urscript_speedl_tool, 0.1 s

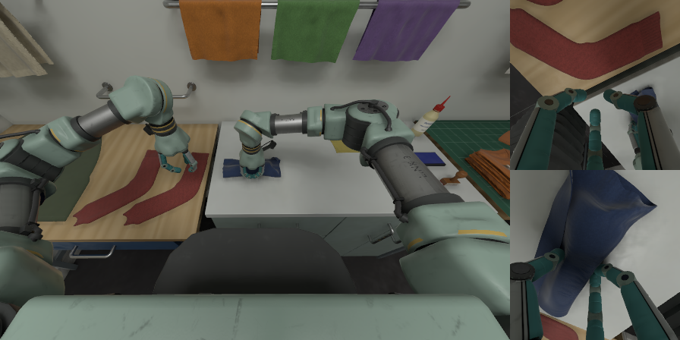R -9 538 399, 1 100 4, 7 3 -100, 31, tips 0 -57 146, 5 4 148, -6 4 148. L -230 434 356, 1 100 -1, -2 1 100, 30, tips 0 23 146, 20 -12 147, -20 -11 146. Base. Head 0 52. Camera 973, 0 79 62, 100 0 0

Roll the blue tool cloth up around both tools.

speedl(in_tool([0.000, 0.000, 0.000, 0.00, 0.00, 0.00]), a=5) # right
rq_move(227) # right
set_thumb([0.000, 0.000, 0.000]) # right
set_index([0.000, 0.000, 0.000]) # right
set_middle([0.000, 0.000, 0.000]) # right
speedl(in_tool([0.000, 0.000, 0.000, 0.00, 0.00, 0.00]), a=5) # left
rq_move(201) # left
set_thumb([0.000, 0.000, 0.000]) # left
set_index([0.000, 0.000, 0.000]) # left
set_middle([0.000, 0.000, 0.000]) # left
set_base([0.000, 0.000, 0.00])
set_head([0.00, 0.00])
